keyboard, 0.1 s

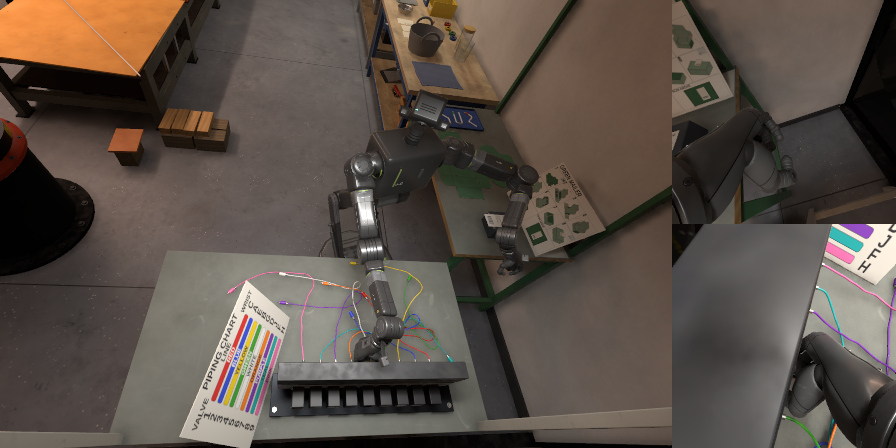R 298 1161 203, 39 85 -37, -90 44 6, 1, tips 16 35 106, 18 57 109, 6 45 63, -10 43 55, -23 42 50. L 906 1093 569, -7 93 -36, -99 -12 -12, 14, tips 17 -27 106, 17 -68 108, 6 -44 74, -10 -41 66, -21 -39 60. Base. Camera 2057, 12 81 57, 99 -15 0

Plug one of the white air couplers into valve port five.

R> x1 thumb -2 -8 5 index -2 7 5
